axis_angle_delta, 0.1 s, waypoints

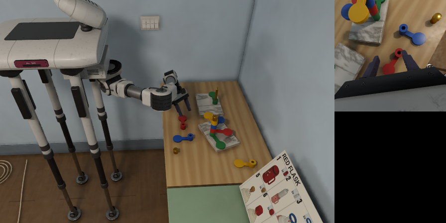R 644 -1 102, 36 -44 -82, -77 -64 1, 62. Base. Camera 466 -1173 1124, 5 75 -65, 100 -6 0

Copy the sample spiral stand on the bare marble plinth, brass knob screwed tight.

position: -2.3 -0.9 -0.7; rotation: 0.03 0.03 -1.00 13.8
base: 0.0 0.0 0.0
